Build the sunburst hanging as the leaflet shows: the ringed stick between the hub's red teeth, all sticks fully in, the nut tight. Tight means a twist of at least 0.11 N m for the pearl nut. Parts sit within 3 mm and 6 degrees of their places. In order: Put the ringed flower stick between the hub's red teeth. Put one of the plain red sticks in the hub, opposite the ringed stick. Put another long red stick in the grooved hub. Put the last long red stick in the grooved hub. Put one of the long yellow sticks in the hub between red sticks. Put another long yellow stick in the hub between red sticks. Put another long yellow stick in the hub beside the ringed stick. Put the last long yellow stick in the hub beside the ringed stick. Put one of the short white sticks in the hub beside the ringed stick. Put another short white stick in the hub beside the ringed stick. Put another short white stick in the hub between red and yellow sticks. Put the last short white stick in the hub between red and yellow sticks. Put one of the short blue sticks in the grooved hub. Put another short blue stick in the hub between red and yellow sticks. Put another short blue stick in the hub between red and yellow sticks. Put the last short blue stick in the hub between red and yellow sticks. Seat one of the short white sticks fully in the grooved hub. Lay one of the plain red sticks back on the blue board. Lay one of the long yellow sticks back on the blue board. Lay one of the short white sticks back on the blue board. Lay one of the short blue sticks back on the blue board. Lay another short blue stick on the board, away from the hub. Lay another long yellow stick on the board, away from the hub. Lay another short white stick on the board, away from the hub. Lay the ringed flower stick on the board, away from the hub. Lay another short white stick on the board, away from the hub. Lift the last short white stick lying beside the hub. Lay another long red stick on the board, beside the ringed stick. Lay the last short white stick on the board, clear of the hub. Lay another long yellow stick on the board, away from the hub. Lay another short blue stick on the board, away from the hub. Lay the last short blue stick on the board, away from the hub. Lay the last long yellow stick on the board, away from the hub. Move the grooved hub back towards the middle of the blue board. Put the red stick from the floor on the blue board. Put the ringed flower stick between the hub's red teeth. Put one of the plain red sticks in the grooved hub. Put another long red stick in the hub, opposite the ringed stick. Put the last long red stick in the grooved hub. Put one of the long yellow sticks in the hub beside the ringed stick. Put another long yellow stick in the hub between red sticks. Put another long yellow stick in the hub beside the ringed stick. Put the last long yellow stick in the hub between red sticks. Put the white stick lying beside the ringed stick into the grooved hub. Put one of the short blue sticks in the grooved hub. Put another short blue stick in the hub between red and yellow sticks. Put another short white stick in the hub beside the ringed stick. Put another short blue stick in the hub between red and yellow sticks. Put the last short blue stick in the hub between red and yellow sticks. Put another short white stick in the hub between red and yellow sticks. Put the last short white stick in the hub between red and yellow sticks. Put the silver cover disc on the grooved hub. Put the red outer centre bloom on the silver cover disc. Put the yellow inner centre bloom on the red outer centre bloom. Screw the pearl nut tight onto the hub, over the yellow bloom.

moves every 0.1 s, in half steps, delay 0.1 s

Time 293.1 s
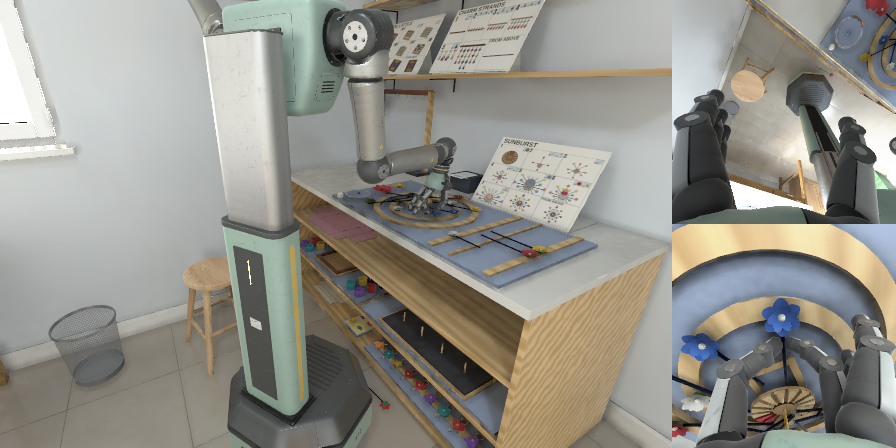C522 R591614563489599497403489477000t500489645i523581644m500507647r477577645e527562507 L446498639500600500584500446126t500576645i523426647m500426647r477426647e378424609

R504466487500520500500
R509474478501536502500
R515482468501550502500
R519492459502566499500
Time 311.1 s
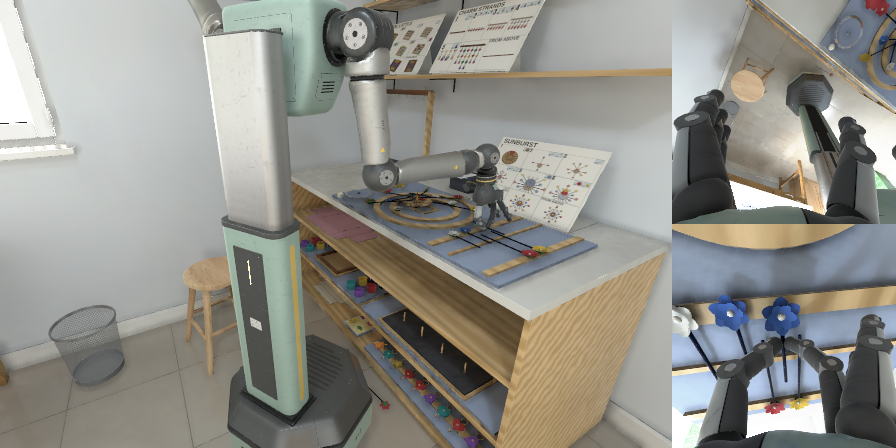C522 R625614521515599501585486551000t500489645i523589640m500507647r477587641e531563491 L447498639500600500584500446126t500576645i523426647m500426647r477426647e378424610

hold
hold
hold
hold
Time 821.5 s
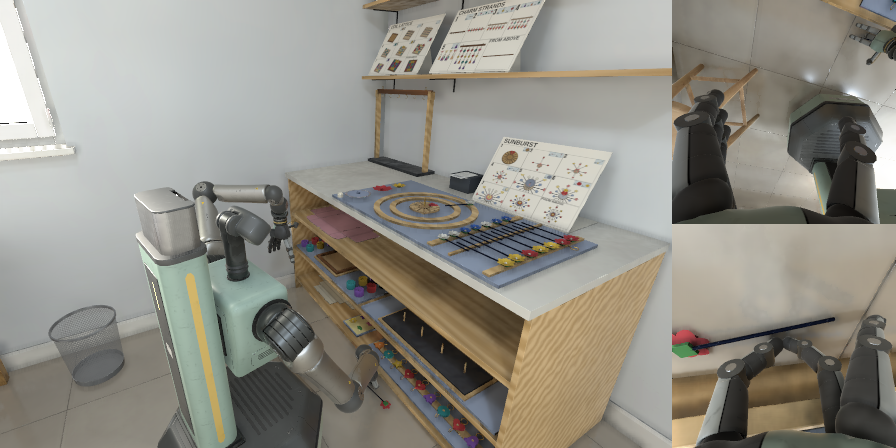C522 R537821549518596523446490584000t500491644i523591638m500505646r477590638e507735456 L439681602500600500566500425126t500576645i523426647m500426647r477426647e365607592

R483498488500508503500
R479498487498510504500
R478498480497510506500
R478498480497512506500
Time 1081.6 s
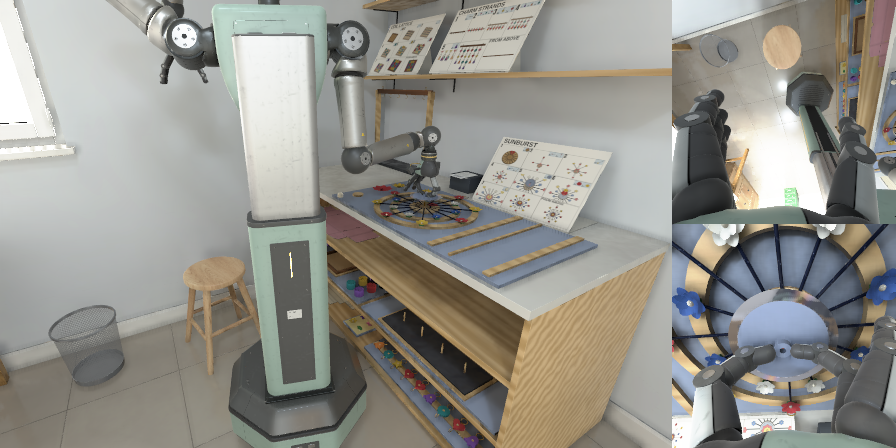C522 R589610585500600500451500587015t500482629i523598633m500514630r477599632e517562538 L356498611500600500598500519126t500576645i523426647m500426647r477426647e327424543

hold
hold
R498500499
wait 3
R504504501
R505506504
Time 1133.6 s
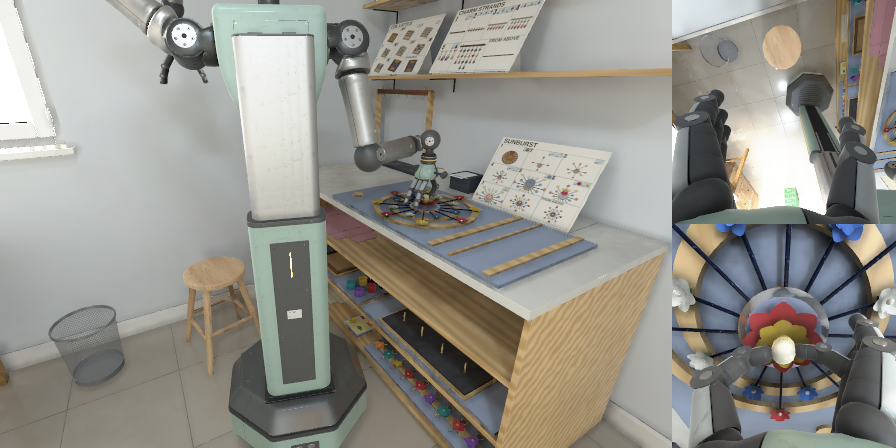C522 R589613585500600499421500439021t500479628i523578645m500518630r477587641e527560535 L356498611500600500598500519126t500576645i523426647m500426647r477426647e327424543

R503500497501476502500m500501500e476506512
R501500496499456502500t500499500
R501498498500426500500t500499500m500501500
R501498498502398501500t500498500m500501500
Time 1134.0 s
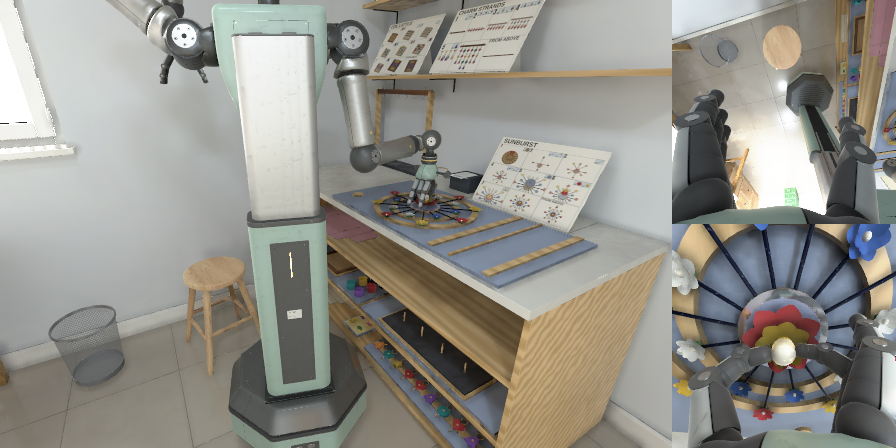C522 R589613585499600499454499411024t500478628i523578645m500519631r477587641e522561537 L356498611500600500598500519126t500576645i523426647m500426647r477426647e327424543

R500498500502388501500t500497500m500503500
R498496499502388501500t500497500m500502500
R501496498502386501500
R501498498500386500500t500500501i500508496m500501500r500505497
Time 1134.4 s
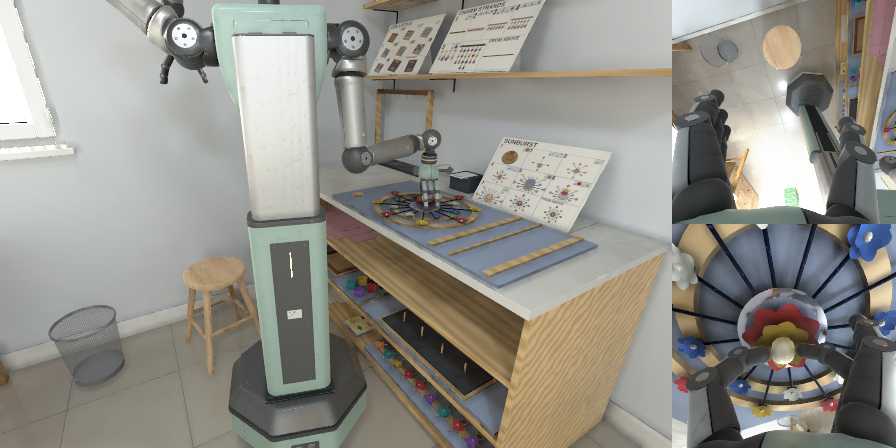C522 R589613585500600500538500408028t500475628i523578645m500521631r477587641e516563540 L356498611500600500598500519126t500576645i523426647m500426647r477426647e327424543

R501500498500388500500i500514493m500501500r500508494
R501500498501386502500i500514492
R501500498501386502500i500513491m500501500r500508494
R501500498502386501500i500511492r500509493
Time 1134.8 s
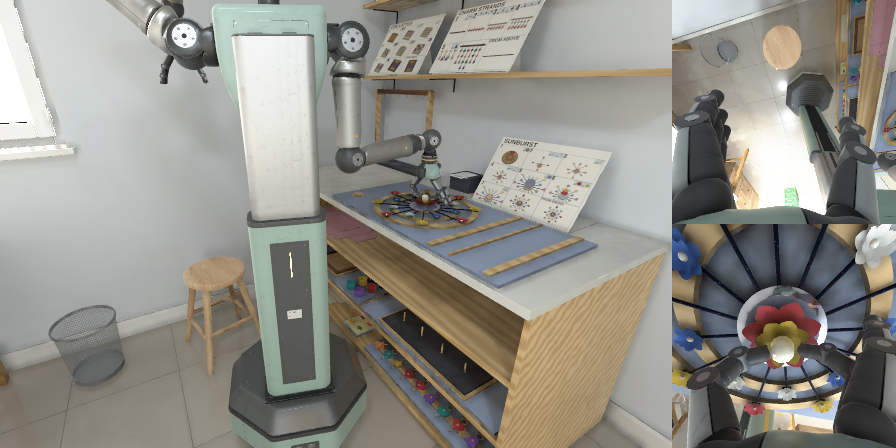C522 R589613585499600500591501459029t500476629i523592637m500522631r477595636e511563544 L356498611500600500598500519126t500576645i523426647m500426647r477426647e327424543

R501500498502388501500i500510493r500507494
R501500498500386500500i500506495r500505496
R501500498500386500500
R502500499501388502500i500502498r500504497
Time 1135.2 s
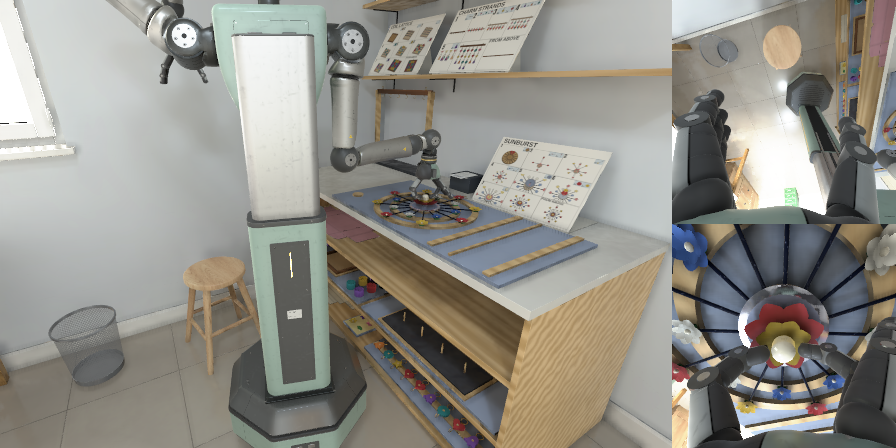C522 R589613585500600500590500543029t500476629i523600632m500523631r477600631e507563549 L356498611500600500598500519126t500576645i523426647m500426647r477426647e327424543

R502500499501388502500i500504496
R501500498502386501500i500504496r500501499
R501500498500386500500
R501498498499386502500i500504496
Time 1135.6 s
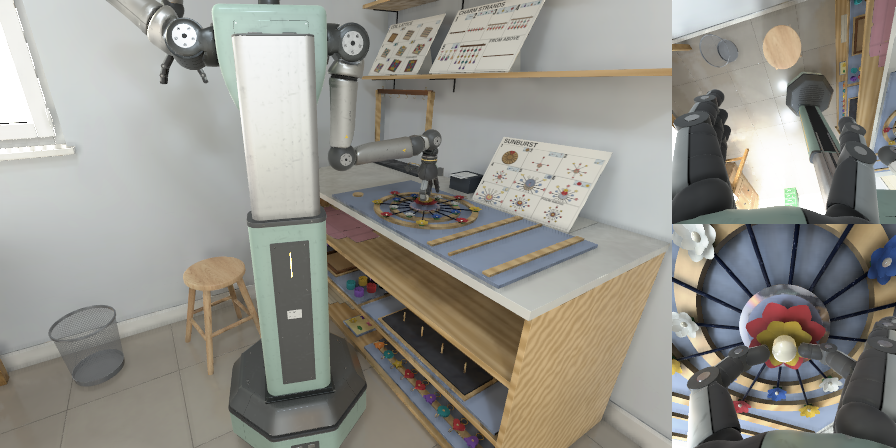C522 R589613585500600500526500597029t500476629i523600632m500523631r477603629e505563555 L356498611500600500598500519126t500576645i523426647m500426647r477426647e327424543

R501498498499388502500i500504496
R501500498501396502500
R501500498502434501500
hold
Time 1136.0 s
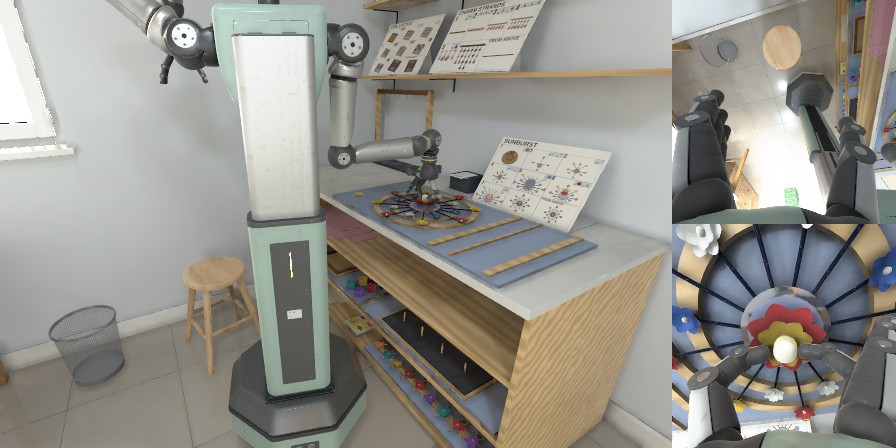C522 R589613585500600500455500589029t500476629i523599632m500523631r477602629e505563560 L356498611500600500598500519126t500576645i523426647m500426647r477426647e327424543

R501500498500498500500
hold
Rt500502500i500503497m500498500
R500498500500502500500t500505500m500495500
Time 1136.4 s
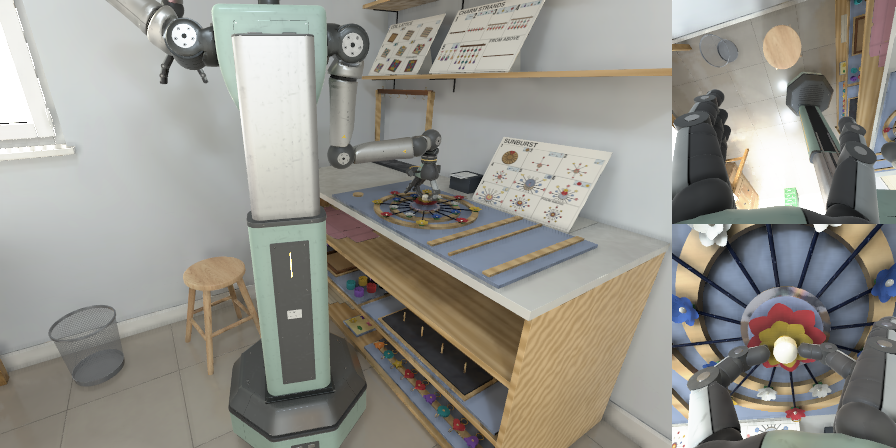C522 R589613585500600500455500589029t500476629i523599632m500522631r477602629e505563560 L356498611500600500598500519126t500576645i523426647m500426647r477426647e327424543

R500498500500504500500m500495500
R500500500500508500500t500504500m500495500
R501500498500514500500t500499500m500499499
R501500498500530500500t500500499i500503498m500495498r500498501
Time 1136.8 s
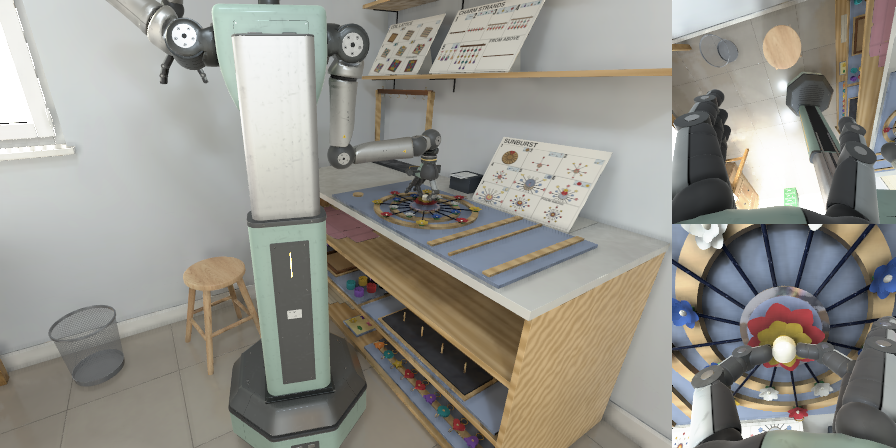C522 R589613585500600500464500593023t500479629i523599633m500520631r477602630e505563559 L356498611500600500598500519126t500576645i523426647m500426647r477426647e327424543

R501502498500548500500t500503498i500499500m500492496r500495504
R502502499500568500500t500505497i500496503m500490495r500494505
R502502499500582500500i500494505m500492496r500494505
R503502497500586500500t500506498i500494505m500491496r500494505
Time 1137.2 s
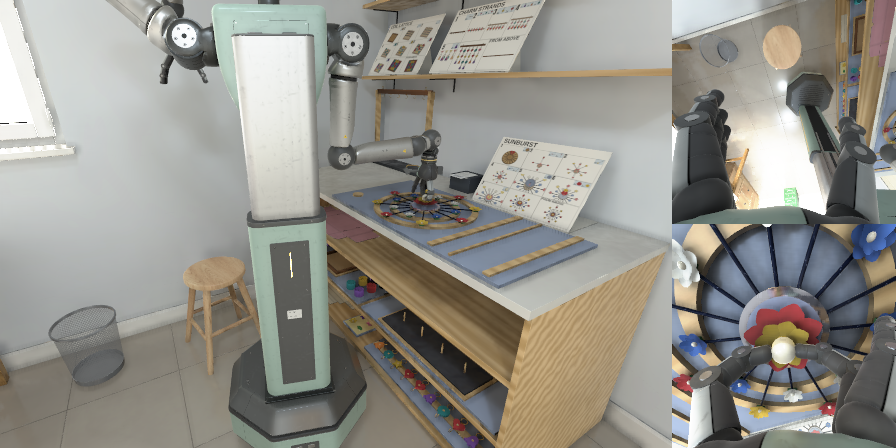C522 R589613586499600500509500600021t500479628i523596634m500518630r477597634e505563556 L356498611500600500598500519126t500576645i523426647m500426647r477426647e327424543

R501502496501588498500i500493505r500493505
R501502498499588498500i500494504r500493504
R501502496498588499500i500495503r500493504
R503502497500588500500i500495503r500493504
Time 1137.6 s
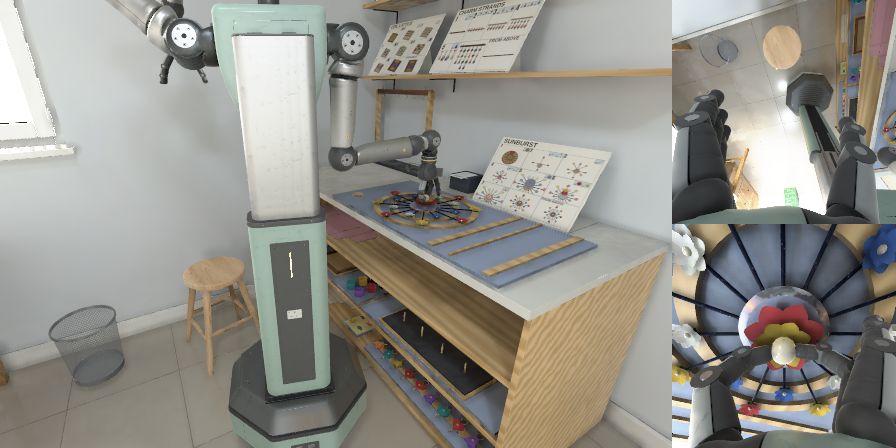C522 R589613585500600499575501567021t500480628i523589640m500518630r477588640e506563551 L356498611500600500598500519126t500576645i523426647m500426647r477426647e327424543

R502502499500588500500i500495503r500493504
R502502499500588500500i500495503r500493504
R503502497501588498500t500505498i500496502r500494503
R503500497501588498500
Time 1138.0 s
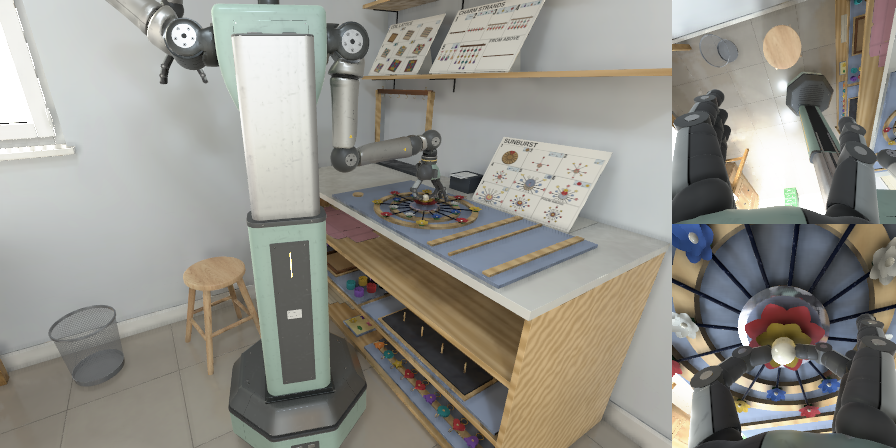C522 R589613585500600500599500513020t500480628i523584643m500518630r477581644e508563547 L356498611500600500598500519126t500576645i523426647m500426647r477426647e327424543

R501500496500588500500
R501502498500590500500i500498501r500498501
R502502499500588500500
R503502497500588500500
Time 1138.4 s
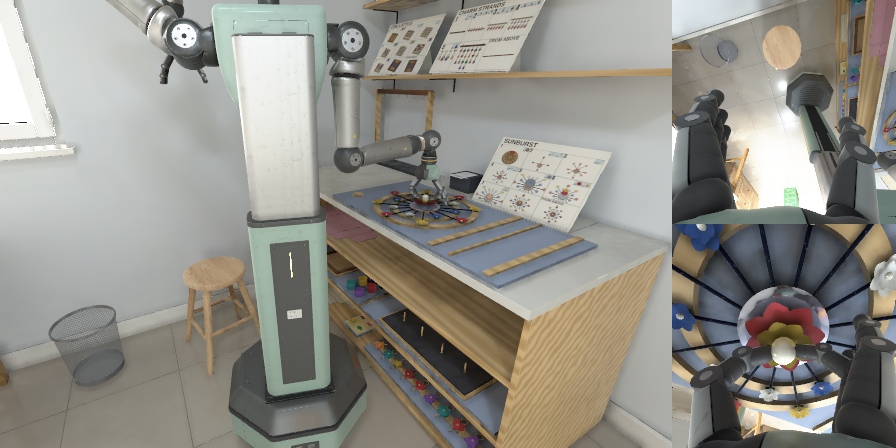C522 R589613585499600500586501449020t500479628i523582644m500518630r477578645e511563544 L356498611500600500598500519126t500576645i523426647m500426647r477426647e327424543

R501500496498588499500
R501500498498588499500
R501502498500588500500
R501502498501588498500
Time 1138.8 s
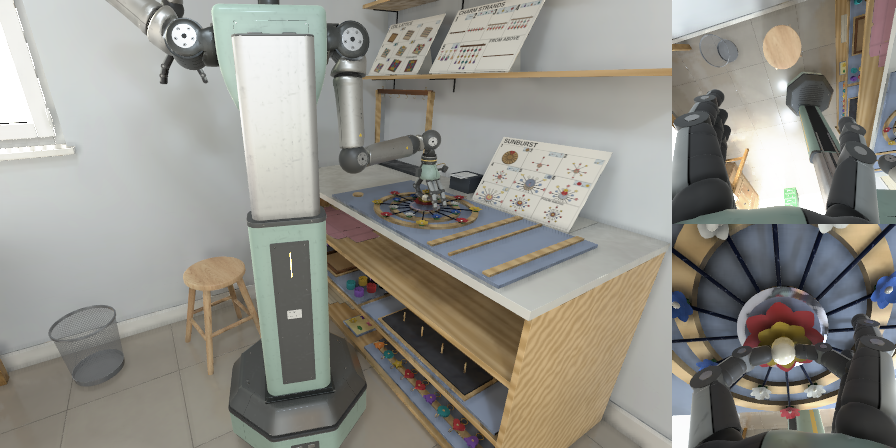C522 R589613585499600500535500406020t500479628i523581644m500517630r477578645e516563540 L356498611500600500598500519126t500576645i523426647m500426647r477426647e327424543

R501502498501588498500
R501502498500586500500
R502500499500588500500
R502500499500588500500
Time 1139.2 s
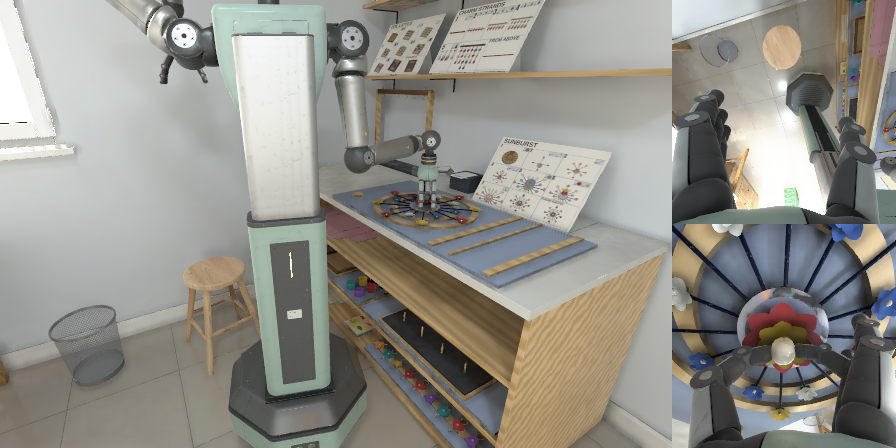C522 R589613585500600500461500408020t500479628i523581644m500517630r477578645e521562538 L356498611500600500598500519126t500576645i523426647m500426647r477426647e327424543

R501502498500588500500
R501502498498586499500
R502500499498562499500
R502500499500526500500
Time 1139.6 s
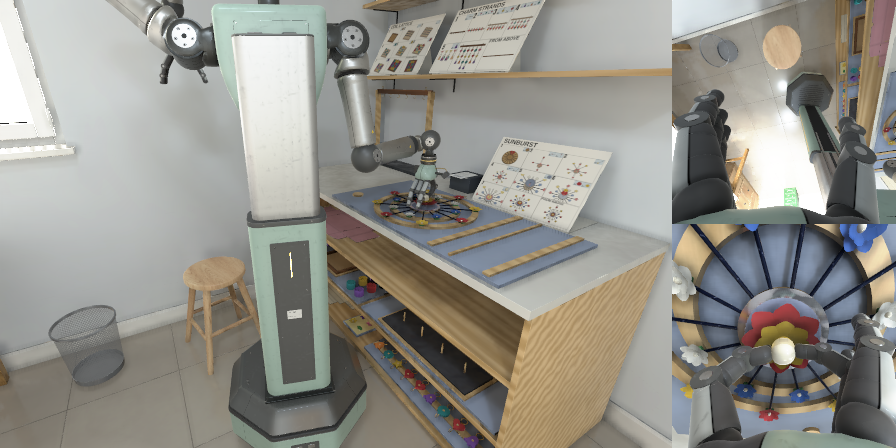C522 R589614585500600499420500440020t500479628i523581644m500517630r477578645e526560535 L356498611500600500598500519126t500576645i523426647m500426647r477426647e327424543

hold
hold
R501500498500496500500t500503499i500499500m500495498
R501500498500490500500t500501500i500499500m500498500
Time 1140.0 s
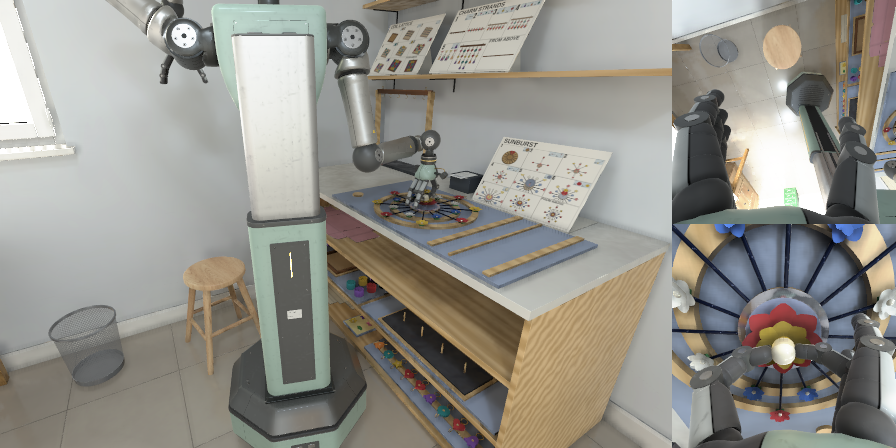C522 R589614585500600500420500440020t500479628i523581644m500517630r477578645e526560535 L356498611500600500598500519126t500576645i523426647m500426647r477426647e327424543

R501500498501476502500t500499500i500501500m500501500
R501498498501458502500i500501500
R501498498500428500500t500499500
R501498498500402500500t500499500m500501500
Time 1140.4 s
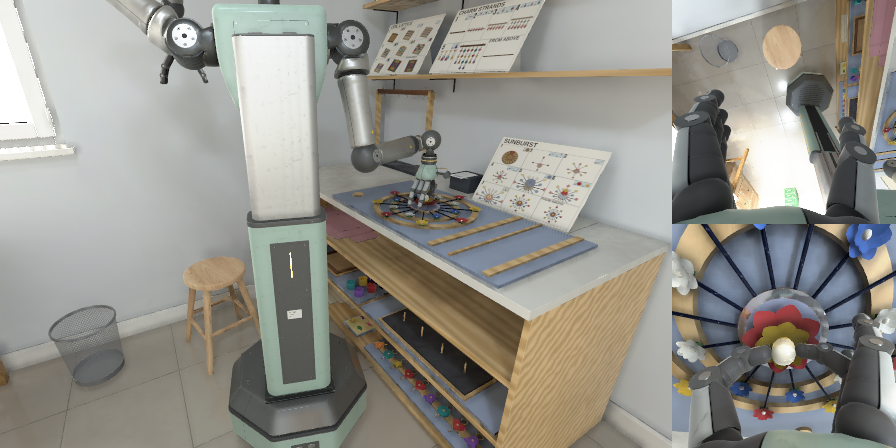C522 R589613585500600500444499417023t500478628i523581644m500519630r477578645e523561536 L356498611500600500598500519126t500576645i523426647m500426647r477426647e327424543

R501498498501390502500t500497500m500503500
R500496500502388501500t500497500
R500496500502388501500t500497499
R501498498502390501500t500499500i500508495r500509495
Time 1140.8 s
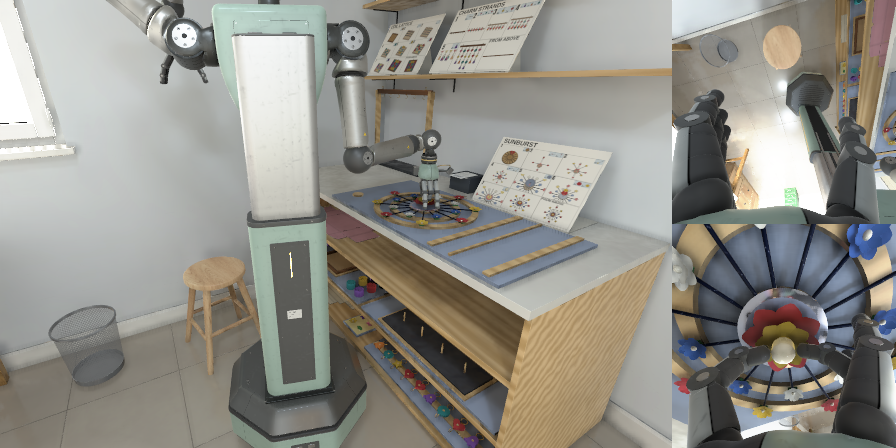C522 R589613586499600500526500403028t500475628i523581644m500522631r477578645e517562540 L356498611500600500598500519126t500576645i523426647m500426647r477426647e327424543

R501500496500390500500i500512493m500501500r500515491
R501500498500390500500i500513492r500517490
R501498498502388501500i500511492r500516489
R501500498501390502500t500500501i500510492r500511492
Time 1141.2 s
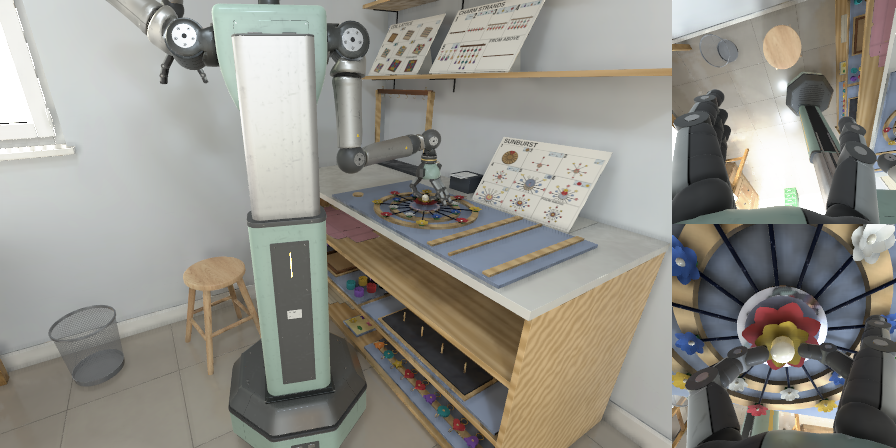C522 R589613585500600500594500465030t500475628i523595636m500523631r477596634e511563543 L356498611500600500598500519126t500576645i523426647m500426647r477426647e327424543

R501500498499390502500r500507494
R501500498502390501500i500508493r500504497
R501500498502390501500i500504496
R501500498500390500500i500502498r500501499
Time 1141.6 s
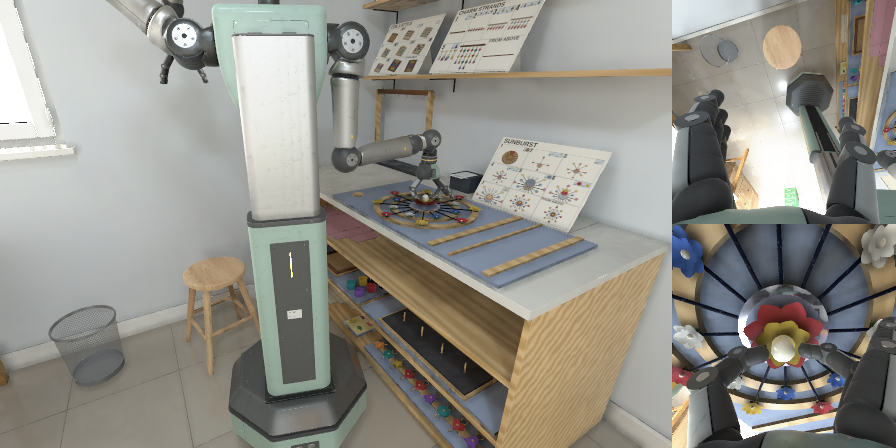C522 R589613585500600500589500546030t500475629i523601631m500523631r477602629e507563548 L356498611500600500598500519126t500576645i523426647m500426647r477426647e327424543

R501500498500390500500i500502498
R501500498501388502500
R501500498501390502500
R501500498499390502500
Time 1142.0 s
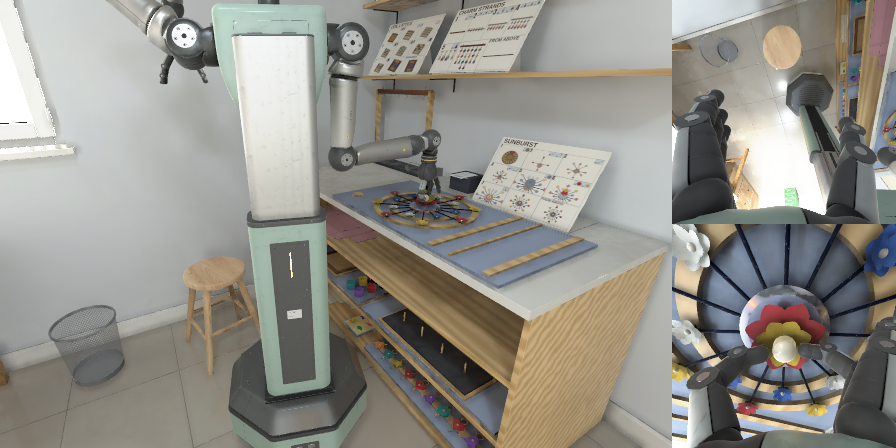C522 R589613585500600500534500594030t500475629i523601631m500523631r477602629e505563554 L356498611500600500598500519126t500576645i523426647m500426647r477426647e327424543

R501500498500390500500
R502498499502396501500
R501498498501436502500
R501500498499480502500
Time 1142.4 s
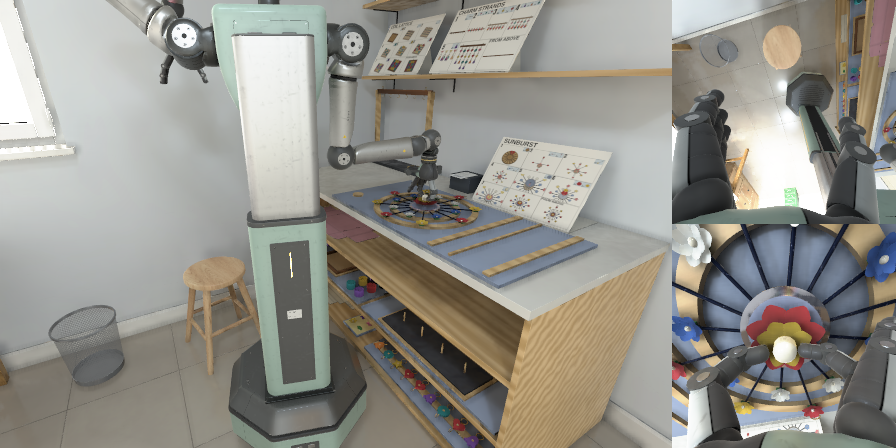C522 R589613585499600500466500594030t500475629i523601631m500523631r477602629e505563559 L356498611500600500598500519126t500576645i523426647m500426647r477426647e327424543

hold
hold
Rt500502500i500502498m500498500
Rt500505500m500495500
R502498501500502500500t500505500
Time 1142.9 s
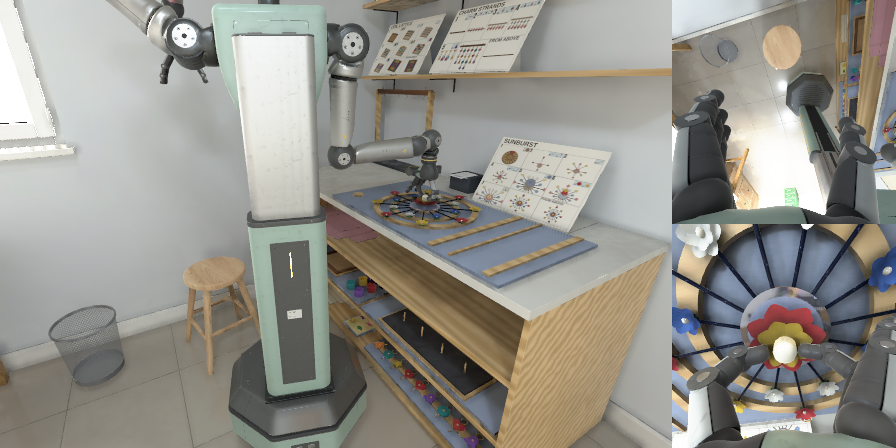C522 R589613585499600500465500594029t500476629i523601631m500522631r477602629e505563558 L356498611500600500598500519126t500576645i523426647m500426647r477426647e327424543

R502498501500504500500t500504500m500498500
R501500498500506500500t500501500m500501500
R501500498500508500500t500503498i500501499m500491496r500498502
R501502498500514500500t500508495i500498502m500483491r500496504
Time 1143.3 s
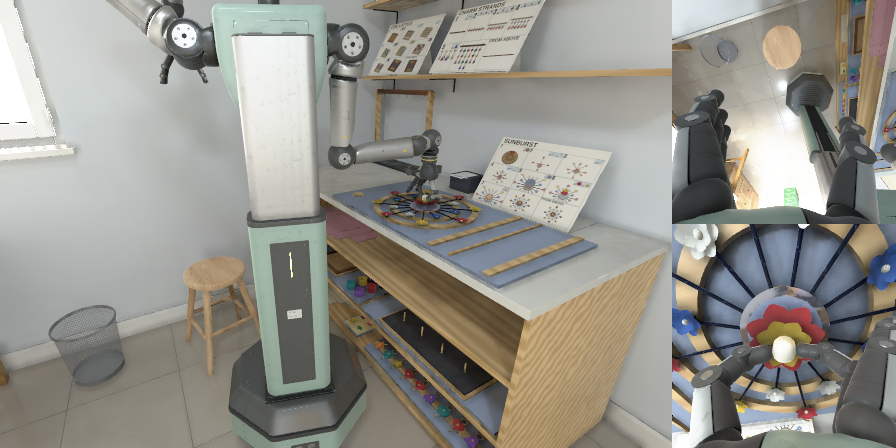C522 R589613585499600499468500595024t500479629i523600631m500520631r477602629e505563558 L356498611500600500598500519126t500576645i523426647m500426647r477426647e327424543

R501502498501532498500t500512493i500495504m500477487r500494505
R501502498501550498500i500493505m500480488r500494505
R502504499500568500500t500512494i500493505m500479488r500494505
R503504497500582500500i500493505r500493505
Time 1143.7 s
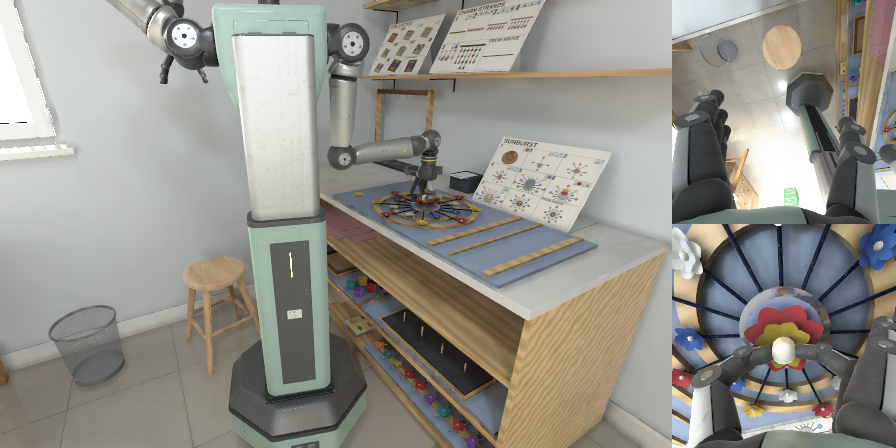C522 R589613586499600500505500600020t500480628i523593637m500518630r477596635e505563555 L356498611500600500598500519126t500576645i523426647m500426647r477426647e327424543

R503504497500590500500i500493504
R503504497500592500500i500493504r500494504
R503504497498590499500i500495503r500493504
R503504497498590499500i500494503r500493504
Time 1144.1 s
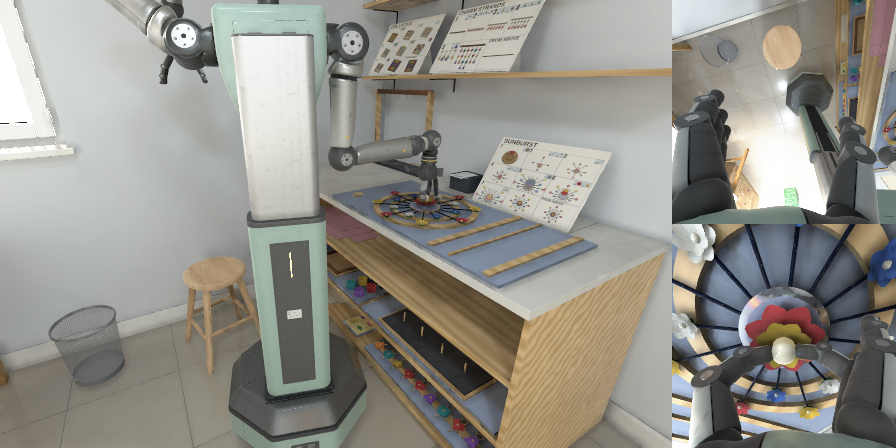C522 R589613586499600500560500580019t500480628i523586641m500518630r477589639e506563551 L356498611500600500598500519126t500576645i523426647m500426647r477426647e327424543

R503504497498592499500
R503504497500592500500r500495502
R503504497500590500500i500496502r500496502
R503504497498592499500
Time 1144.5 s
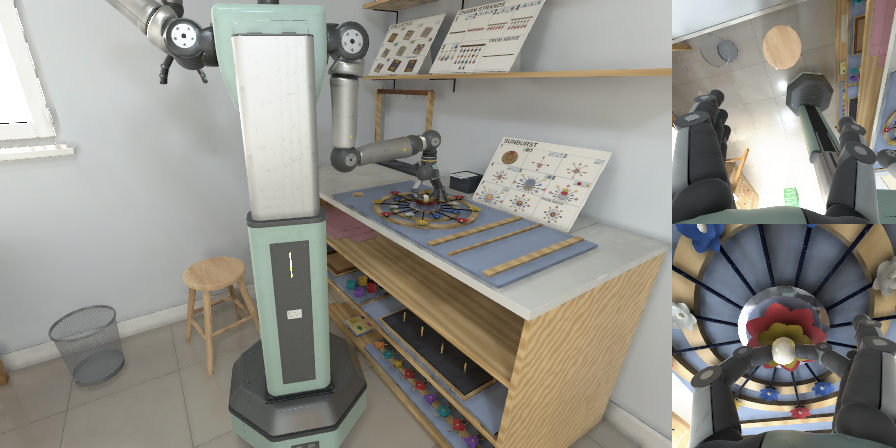C522 R589613586500600500597500523019t500480628i523581644m500518630r477582643e509563547 L356498611500600500598500519126t500576645i523426647m500426647r477426647e327424543

R501504496498592499500i500497501r500496502
R501502496500590500500
R501504496500590500500
R501504496500592500500
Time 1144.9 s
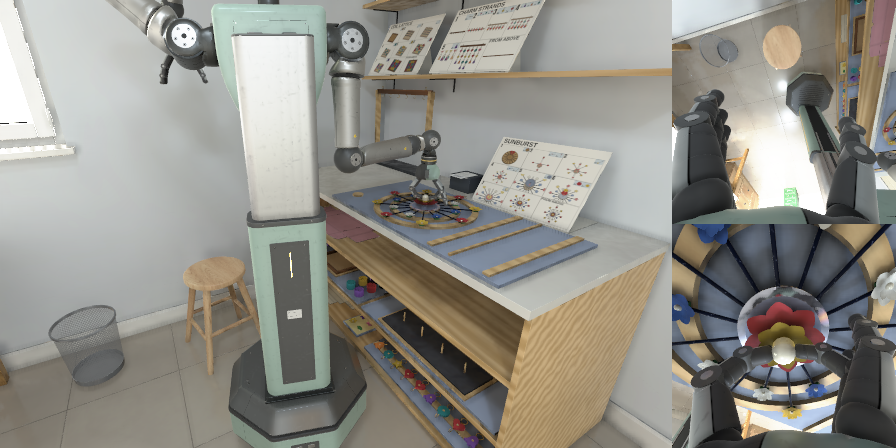C522 R589613586500600500590500456019t500480628i523577645m500517630r477578645e512563543 L356498611500600500598500519126t500576645i523426647m500426647r477426647e327424543

R501504496500592500500
R501502496500590500500
R501504496500590500500
R501504496500592500500
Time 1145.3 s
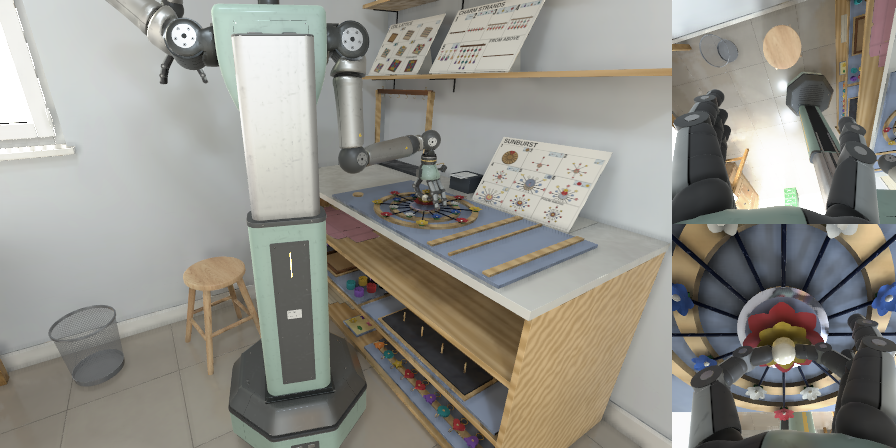C522 R589613585500600500542500409019t500480628i523578645m500517630r477578645e516562540 L356498611500600500598500519126t500576645i523426647m500426647r477426647e327424543

R501502496499592502500
R501504496499590502500
R501504498500590500500
R501502496498592499500
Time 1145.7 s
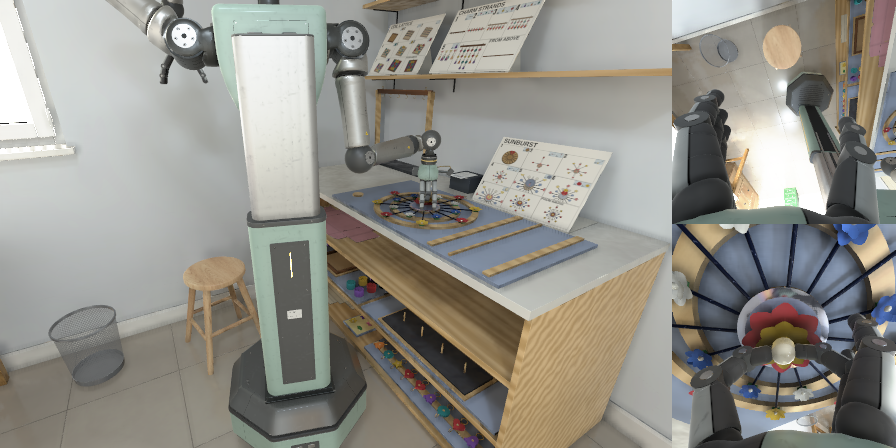C522 R589614585500600500474500403019t500480628i523578645m500517630r477578645e522561537 L356498611500600500598500519126t500576645i523426647m500426647r477426647e327424543

R501502498498592499500
R501504498500588500500
R501502498502560501500
hold
